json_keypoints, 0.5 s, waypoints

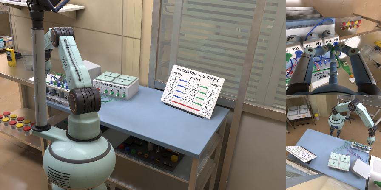R 400 610 166, 24 36 -90, 54 72 44, 8, tips 0 -14 145, 9 4 145, -10 5 146. Base. Camera -1013 -704 897, 84 35 -42, 41 -91 5
{"arm": {"points": [370.7, 566.1, 273.9, 392.4, 599.7, 159.9, 407.2, 619.6, 171.9], "thumb": [0.0, -13.7, 144.9], "index": [9.2, 4.4, 144.9], "middle": [-10.1, 5.3, 145.5]}, "base": [0.0, 0.0, 0.000]}

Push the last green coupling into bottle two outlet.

{"arm": {"points": [400.3, 568.6, 257.8, 421.9, 602.5, 143.9, 436.8, 622.5, 156.1], "thumb": [0.0, 3.4, 134.9], "index": [-14.3, -7.7, 127.9], "middle": [14.8, -8.3, 127.6]}}
